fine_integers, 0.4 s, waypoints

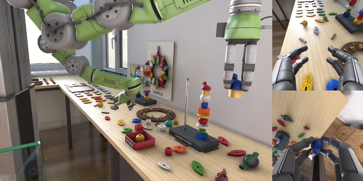R 602 -450 1108, 0 0 -100, -51 -86 0, 17, tips 18 -15 144, 18 18 145, -18 12 144, -18 -17 145. L 372 283 847, -18 77 -61, 98 22 -1, 54, tips 18 35 147, 18 -35 147, -18 -35 147, -18 34 147. Base. Camera 325 -881 1191, 10 97 -22, 99 -11 1
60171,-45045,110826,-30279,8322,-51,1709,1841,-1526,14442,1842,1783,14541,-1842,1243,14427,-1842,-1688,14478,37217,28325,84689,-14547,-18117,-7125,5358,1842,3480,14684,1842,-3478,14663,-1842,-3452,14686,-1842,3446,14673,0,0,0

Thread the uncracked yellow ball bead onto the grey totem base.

60176,-45037,110888,-30279,8322,-49,157,1781,-899,14218,1942,63,13844,-1742,651,14229,-1792,-248,13879,32566,36730,84110,-12389,-18721,-6525,5406,1842,3504,14687,1842,-3513,14667,-1842,-3488,14690,-1842,3456,14678,13,14,1
